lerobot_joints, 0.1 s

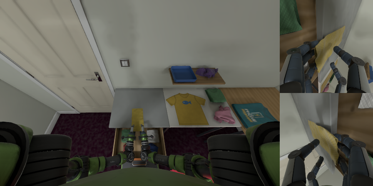R joints -77 -17 69 -107 -78 -45, 342 -18 829, 81 15 -56, -57 -1 -82, 37, tips 0 -27 145, 12 27 147, -12 27 146. L joints -75 -21 72 -108 -78 -43, 338 61 828, 82 -13 -56, 57 0 82, 38, tips 0 28 146, 12 -27 147, -12 -27 147. Torso joints 765. Base. Head 0 55. Camera 103 0 1760, 57 0 -82, 0 -100 0
{"right_j1.pos": -76.7, "right_j2.pos": -16.8, "right_j3.pos": 68.7, "right_j4.pos": -107.2, "right_j5.pos": -77.9, "right_j6.pos": -44.5, "right_grip.pos": 29, "right_thumb_x.pos": 0.0, "right_thumb_y.pos": -27.1, "right_thumb_z.pos": 145.4, "right_index_x.pos": 11.5, "right_index_y.pos": 26.9, "right_index_z.pos": 146.6, "right_middle_x.pos": -11.5, "right_middle_y.pos": 26.8, "right_middle_z.pos": 146.5, "left_j1.pos": -75.1, "left_j2.pos": -21.5, "left_j3.pos": 71.7, "left_j4.pos": -107.6, "left_j5.pos": -78.3, "left_j6.pos": -43.2, "left_grip.pos": 30, "left_thumb_x.pos": 0.0, "left_thumb_y.pos": 27.6, "left_thumb_z.pos": 145.5, "left_index_x.pos": 11.5, "left_index_y.pos": -27.3, "left_index_z.pos": 146.6, "left_middle_x.pos": -11.5, "left_middle_y.pos": -27.2, "left_middle_z.pos": 146.6, "t1.pos": 764.7, "forward.pos": 0.0, "left.pos": 0.0, "turn_left.pos": 0.0, "pan.pos": -0.1, "tilt.pos": 55.0}

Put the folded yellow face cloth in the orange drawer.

{"right_j1.pos": -77.5, "right_j2.pos": -16.4, "right_j3.pos": 67.7, "right_j4.pos": -106.7, "right_j5.pos": -78.7, "right_j6.pos": -44.1, "right_grip.pos": 22, "right_thumb_x.pos": 0.0, "right_thumb_y.pos": -22.1, "right_thumb_z.pos": 145.4, "right_index_x.pos": 11.5, "right_index_y.pos": 21.9, "right_index_z.pos": 146.6, "right_middle_x.pos": -11.5, "right_middle_y.pos": 21.8, "right_middle_z.pos": 146.5, "left_j1.pos": -76.0, "left_j2.pos": -21.3, "left_j3.pos": 71.2, "left_j4.pos": -106.8, "left_j5.pos": -78.7, "left_j6.pos": -43.1, "left_grip.pos": 23, "left_thumb_x.pos": 0.0, "left_thumb_y.pos": 22.5, "left_thumb_z.pos": 145.5, "left_index_x.pos": 11.5, "left_index_y.pos": -22.3, "left_index_z.pos": 146.6, "left_middle_x.pos": -11.5, "left_middle_y.pos": -22.2, "left_middle_z.pos": 146.6, "t1.pos": 764.7, "forward.pos": -0.1, "left.pos": 0.0, "turn_left.pos": 0.0, "pan.pos": -0.1, "tilt.pos": 55.0}
